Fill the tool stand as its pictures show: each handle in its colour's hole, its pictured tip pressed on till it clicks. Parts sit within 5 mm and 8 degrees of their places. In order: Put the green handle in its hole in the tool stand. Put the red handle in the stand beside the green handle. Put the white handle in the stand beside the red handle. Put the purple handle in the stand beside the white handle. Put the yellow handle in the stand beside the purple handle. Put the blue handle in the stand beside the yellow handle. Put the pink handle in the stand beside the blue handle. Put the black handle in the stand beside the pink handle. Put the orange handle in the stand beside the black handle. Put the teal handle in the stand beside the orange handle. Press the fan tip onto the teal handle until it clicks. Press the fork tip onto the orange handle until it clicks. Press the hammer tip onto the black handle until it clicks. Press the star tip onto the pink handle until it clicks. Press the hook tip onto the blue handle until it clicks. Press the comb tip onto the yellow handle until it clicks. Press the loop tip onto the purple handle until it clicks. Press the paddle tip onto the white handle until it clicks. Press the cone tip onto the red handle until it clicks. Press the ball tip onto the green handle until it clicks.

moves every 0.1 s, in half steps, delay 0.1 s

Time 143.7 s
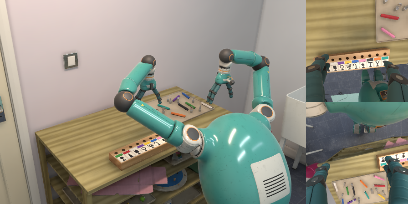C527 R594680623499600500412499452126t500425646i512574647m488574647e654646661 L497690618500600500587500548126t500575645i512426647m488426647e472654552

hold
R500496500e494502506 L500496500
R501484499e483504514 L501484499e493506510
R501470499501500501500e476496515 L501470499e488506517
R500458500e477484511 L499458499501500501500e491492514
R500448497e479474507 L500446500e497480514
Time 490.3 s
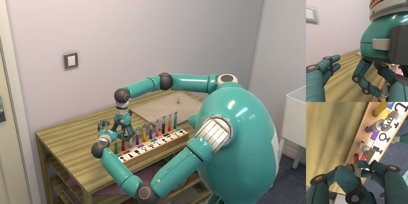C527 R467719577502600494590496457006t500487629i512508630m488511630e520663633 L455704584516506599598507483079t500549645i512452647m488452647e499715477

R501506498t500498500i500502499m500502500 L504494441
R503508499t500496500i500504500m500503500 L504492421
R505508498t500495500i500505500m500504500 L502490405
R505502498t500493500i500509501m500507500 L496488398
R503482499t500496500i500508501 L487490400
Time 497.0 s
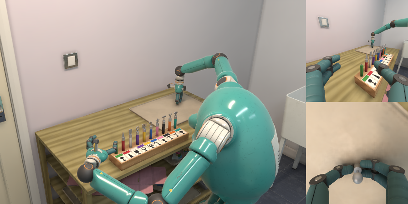C527 R551744733501600500527500596011t500485630i512513631m488513631e604653691 L449700542516505599598507483079t500549645i512452647m488452647e507711457

Rt500499499i500499499m500500499
Rt500501498i500498498m500499499
Rt500502497m500498498
Rm500498499
Rt500503499i500497499m500497499
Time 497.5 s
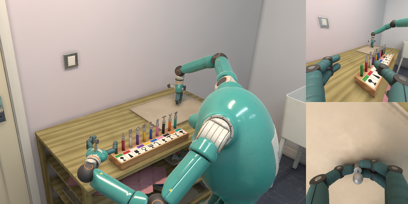C527 R551744733500600500527500596008t500486629i512511630m488511630e604653691 L449700542516505599598507483079t500549645i512452647m488452647e507711457

hold
R500498500
R500486500t500503499i500497499
R500468500m500497499
R500448500
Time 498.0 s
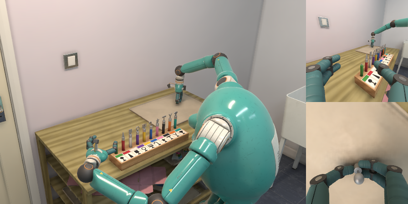C527 R551742733500600500527500596007t500487629i512511630m488511630e605651691 L449700542516505599598507483079t500549645i512452647m488452647e507711457

R500434500500498500500
R495428496500496500500
R491430492500492500500
R483448484500484500500
R474466475500478500500
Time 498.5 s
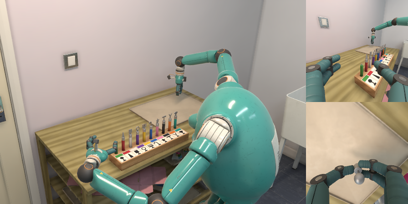C527 R550724731500600500523500597007t500487629i512511630m488510630e609645690 L449700542516505599598507483079t500549645i512452647m488452647e507711457

R463478464498470499500
R454482456498460499500
R445486446498452499500
R437484435498444499500
R431484424498436499500
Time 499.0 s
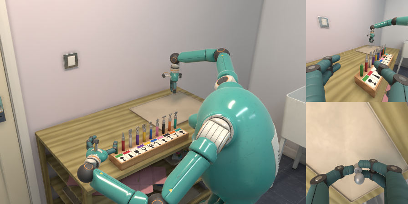C527 R538719720501600499487501599007t500487629i512511630m488510630e604646690 L449700542516505599598507483079t500549645i512452647m488452647e507711457

R424482414498428499500
R419482406498422499500e440510502
R417482400498416499500
R418482397497414501500
R421482396497414501500
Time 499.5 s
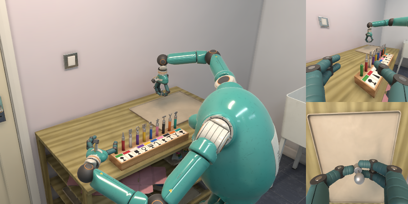C527 R516714694502600499424503565007t500487629i512511630m488510630e588650691 L449701542516505599598507483079t500549645i512452647m488452647e507711456

R424484395496414500500
R425484391496414500500e411510479
R428484390496414500500
R431484389496412500500 L500500500
R433488388496412500500t500502500m500496498
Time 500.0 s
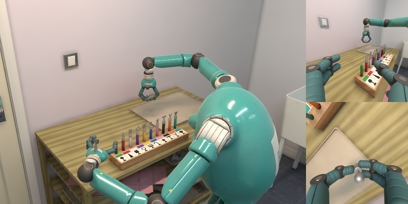C527 R496709665504600498401504488007t500487629i512511630m488510630e563653684 L449700542516505599598507483079t500549645i512452647m488452647e507711456

R436490387496414500500
R439494384495414502500e412504442
R442494383495412502500e417500435
R445496380495412502500e418502427
R446500378495414502500
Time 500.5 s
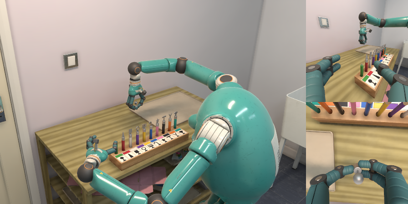C527 R479707633506600497442501419007t500486630i512510630m488510630e539655667 L449700542516505599598507483079t500549645i512452647m488452647e507711456

R449500377494414504500
R453500377492412503500
R457500379493412501500
R458500381495414502500
R465500391494420504500t500504498i500497499m500496497e460492397
